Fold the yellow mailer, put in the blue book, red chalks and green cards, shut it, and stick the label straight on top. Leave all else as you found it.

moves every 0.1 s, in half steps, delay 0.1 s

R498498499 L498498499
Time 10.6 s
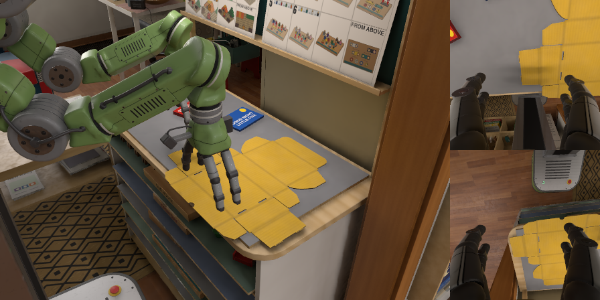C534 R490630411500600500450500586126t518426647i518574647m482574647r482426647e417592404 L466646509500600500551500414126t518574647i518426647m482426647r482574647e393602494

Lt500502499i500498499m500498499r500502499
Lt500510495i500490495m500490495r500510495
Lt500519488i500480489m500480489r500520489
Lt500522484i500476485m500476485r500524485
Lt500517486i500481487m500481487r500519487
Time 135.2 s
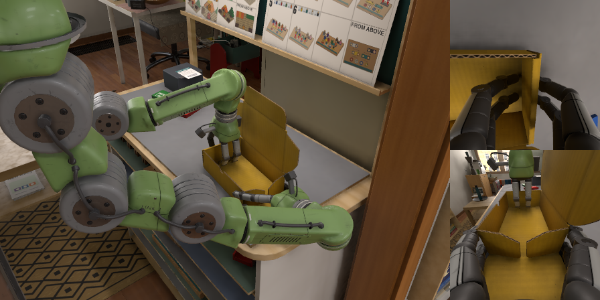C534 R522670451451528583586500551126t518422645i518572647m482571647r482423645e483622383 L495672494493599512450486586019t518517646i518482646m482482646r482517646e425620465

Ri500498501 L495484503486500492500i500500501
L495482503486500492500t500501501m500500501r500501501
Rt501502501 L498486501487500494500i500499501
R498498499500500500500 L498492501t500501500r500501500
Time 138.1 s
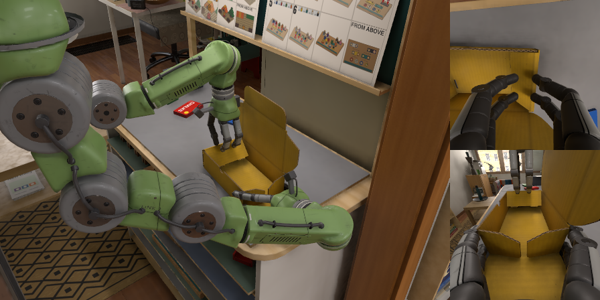C534 R522670451451527583586500551126t519422645i518573647m482572647r482424646e484622383 L497659491501600501449500586022t518519647i518481647m482481647r482518646e425614467

Rt500501500 Lt500501500r500503503
Rt500499499i500499500m500502499r500499499 L496508499
L496498501
Rt500499499r500498499 L494490505501498496500
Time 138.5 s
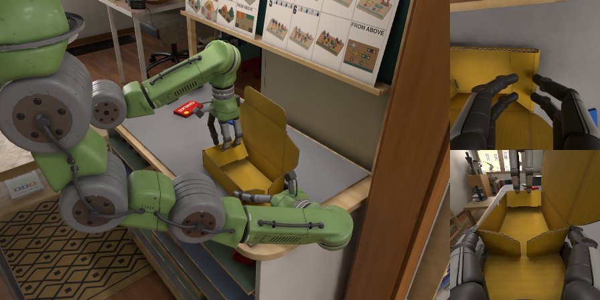C534 R522670451451527583586500551126t519421644i518573647m482573647r482423645e483622383 L497658491501600501449500586022t518519647i518481647m482481647r482519647e425613467

Ri500499500 L493482508506496485500r500503502
Ri500499500 L493480508512494474500r500501500
L493486508515494469500r500499499
L493494508518492468500r500498498
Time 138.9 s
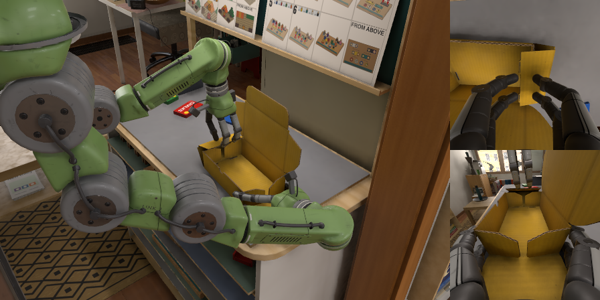C534 R522670451451527583586500551126t519420643i518574646m482573646r482422644e483622383 L497655493516598509446501584023t518519647i518481647m482481647r482521649e417619464

L495496509518492466500r500498498
Rt499501501 L498496508516492465500
Rt499502501i500499501 L498498508514492465500
L498500508515492463500
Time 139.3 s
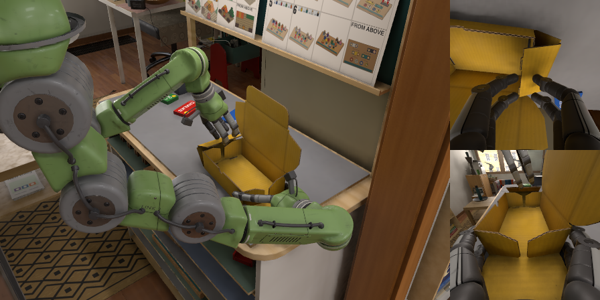C534 R522670451451527583586500551126t518420643i518575646m482574646r482422644e483622383 L497654495538590522442505581023t518520647i518481647m482481647r482519647e405628460

L498502508515492463500
Rt500502501 L498504506515492463500
Ri500497501 L499506504515492463500
Rt501503501 L499508504512492464500
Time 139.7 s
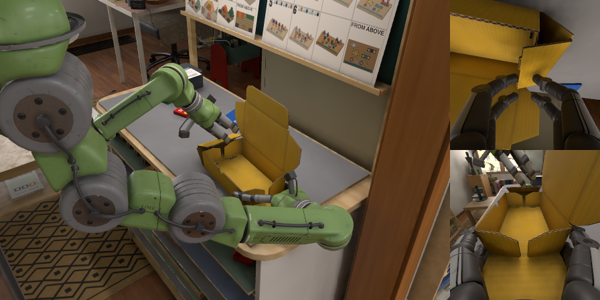C534 R522670451451527583586500551126t518421644i518576646m482574646r482422644e483622383 L498654497558574534439511579023t518520647i518481647m482481647r482519647e392635455

L499508504512494464500t500499500
Rt501503502i500497501 L499514504511496470500
Rt500503502 L498524501506498481500t500499499
L498530499503498490500
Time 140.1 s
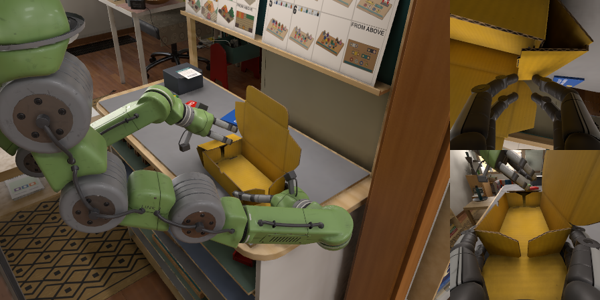C534 R522670451451527583586500551126t519421644i518575646m482574646r482422644e483622383 L498656498570558541440518578022t518518647i518481647m482481647r482519647e382639452

L498534499
Rt500503501 L500538500t502501501
Ri500497501 L501542498t502502502
Ri500496502 Lt503503502
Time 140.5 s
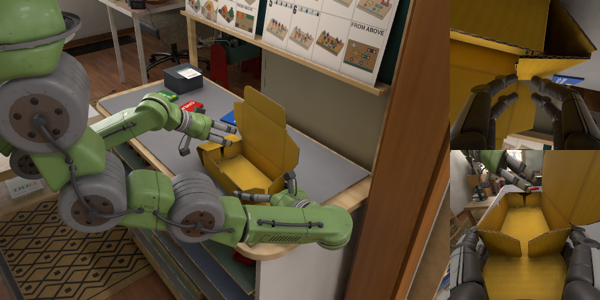C534 R521670451451527583586500551126t519423645i518575646m482574646r482422644e484622383 L498657498571555543439518578021t516517645i518480647m482481647r482519647e381639452

L502540499t504503502
Rm500499501 Lt505503502i500502499
hold
Lt506504503i500503499
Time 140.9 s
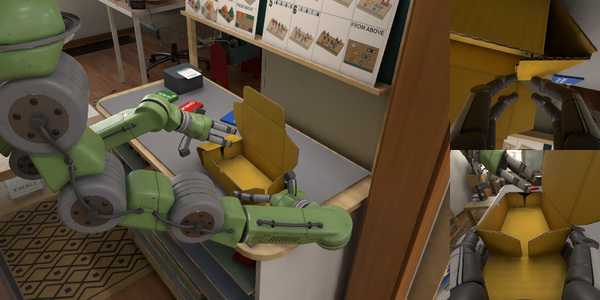C534 R521670451451527583586500551126t519423645i518575646m482574647r482422644e484622383 L498657498571555543439517578022t516517645i518480647m482481647r482519647e381639452

hold
Rt499501501
Lt505505503
Rm500498500 Lt506505503i500503500
